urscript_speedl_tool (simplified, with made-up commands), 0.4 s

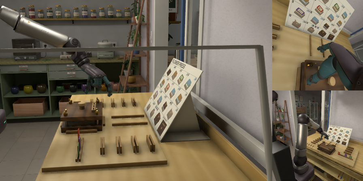R -174 297 1245, 0 100 0, 94 0 -34, 96, tips 15 -12 123, 23 104 125, 6 106 125, -9 40 66, -21 39 59. Base. Camera 427, 0 23 97, 100 1 0

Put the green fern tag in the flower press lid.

speedl(in_tool([-0.112, 0.034, -0.002, 0.00, -0.01, -0.14]), a=5)
rq_move(93)
set_thumb([0.000, 0.046, 0.002])
set_index([-0.001, -0.042, 0.001])
set_middle([0.000, -0.043, 0.002])
set_ring([0.000, 0.000, 0.000])
set_little([0.000, 0.000, 0.000])
set_base([0.000, 0.000, 0.000])
